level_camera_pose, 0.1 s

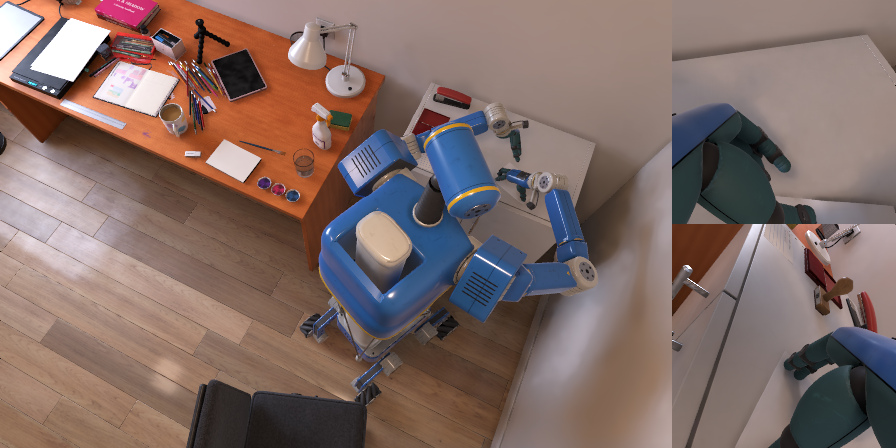R 630 1576 860, 10 99 10, -66 -1 76, 96, tips 14 -13 123, 21 106 124, 4 107 125. L 658 1527 970, 38 69 -62, -39 -48 -78, 23, tips 15 -20 124, 15 -74 125, 6 -44 74. Base. Camera 2389, -1 91 41, 100 1 0
R657894465510599510434499576096t500500500i500500500m500500500 L664882493538569438461452422023t500500500i500500500m500500500 B500500500

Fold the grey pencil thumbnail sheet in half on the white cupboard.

R656895465511599507449499586096t502501500m499500500 L662880494539571441460456420024t500501500
